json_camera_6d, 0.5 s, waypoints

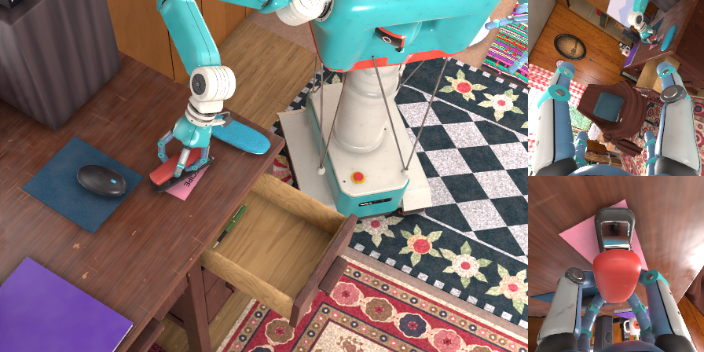R -182 -27 1357, -38 73 57, -6 60 -80, 36, tips 0 -20 121, 17 0 122, 0 30 122, -30 0 122. L 516 -277 1281, -84 48 -25, -52 -56 65, 126, tips 0 73 123, 73 0 123, 0 -73 123, -73 0 123. Camera 1332, 3 -53 -84
{"right": {"position": [-0.182, -0.027, 1.357], "rotation": [0.923, 0.340, 0.182, -0.061, 0.596, -0.801], "gripper": 0.036, "thumb": [0.000, -0.020, 0.121], "index": [0.017, 0.000, 0.122], "middle": [0.000, 0.030, 0.122], "ring": [-0.030, 0.000, 0.122]}, "left": {"position": [0.516, -0.277, 1.281], "rotation": [-0.170, -0.675, -0.718, -0.518, -0.559, 0.648], "gripper": 0.126, "thumb": [0.000, 0.073, 0.123], "index": [0.073, 0.000, 0.123], "middle": [0.000, -0.073, 0.123], "ring": [-0.073, 0.000, 0.123]}}

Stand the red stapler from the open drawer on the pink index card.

{"right": {"position": [-0.182, -0.027, 1.358], "rotation": [0.923, 0.339, 0.184, -0.061, 0.598, -0.799], "gripper": 0.050, "thumb": [0.000, -0.032, 0.122], "index": [0.031, 0.000, 0.122], "middle": [0.000, 0.040, 0.123], "ring": [-0.041, 0.000, 0.122]}, "left": {"position": [0.516, -0.277, 1.281], "rotation": [-0.170, -0.675, -0.718, -0.518, -0.558, 0.648], "gripper": 0.126, "thumb": [0.000, 0.073, 0.123], "index": [0.073, 0.000, 0.123], "middle": [0.000, -0.073, 0.123], "ring": [-0.073, 0.000, 0.123]}}
